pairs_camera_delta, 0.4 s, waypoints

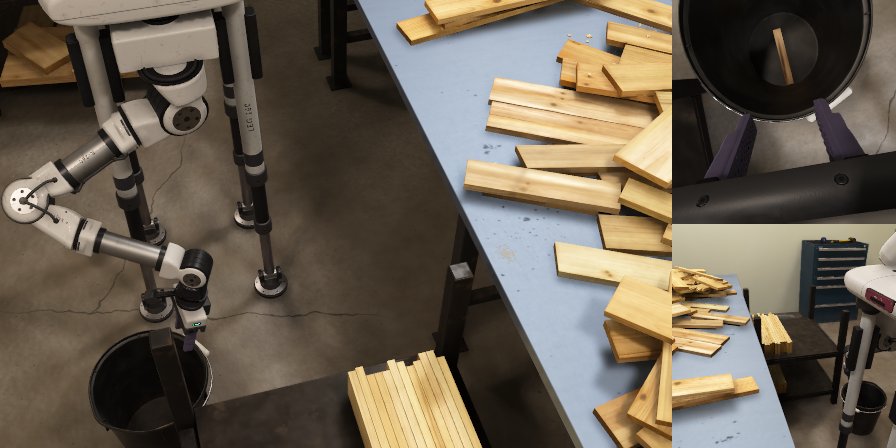R -345 252 1897, -23 71 66, -39 -69 61, 55. Camera 1973, -1 -66 -75

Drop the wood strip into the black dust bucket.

done
